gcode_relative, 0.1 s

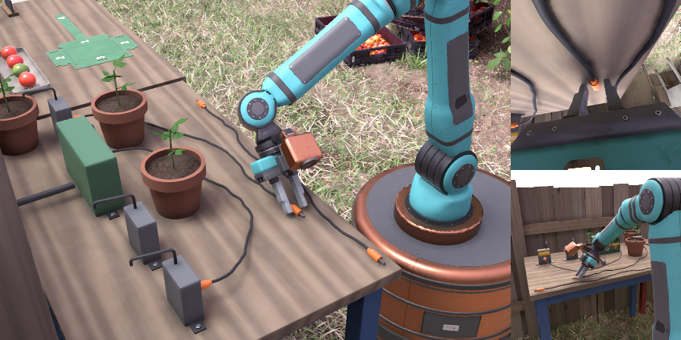R 678 47 817, 4 64 -77, -100 7 0, 30. Camera 1392 873 1661, -49 -66 -57, -79 61 -2

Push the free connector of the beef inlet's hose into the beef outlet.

G91 G1 X-0.6 Y0.1 Z0.0 A0.0 B0.0 C0.0 S0.0
